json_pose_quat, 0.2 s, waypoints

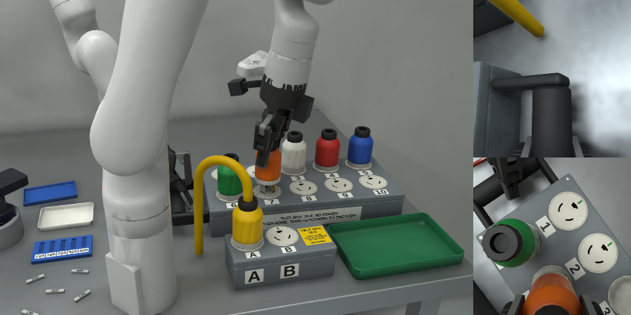R 349 -362 147, -3 18 -98, 98 19 0, 47. L 248 -221 37, 8 -50 -86, -65 63 -42, 29. Camera -339 -800 557, 71 53 -46, 60 -80 0
{"right": {"position": [0.349, -0.362, 0.147], "rotation": [0.068, -0.633, -0.769, -0.058], "gripper": 0.047}, "left": {"position": [0.248, -0.221, 0.037], "rotation": [0.052, 0.345, -0.902, 0.255], "gripper": 0.029}}

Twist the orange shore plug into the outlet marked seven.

{"right": {"position": [0.350, -0.363, 0.147], "gripper": 0.038}, "left": {"position": [0.248, -0.217, 0.031], "rotation": [0.051, 0.345, -0.904, 0.248], "gripper": 0.000}}
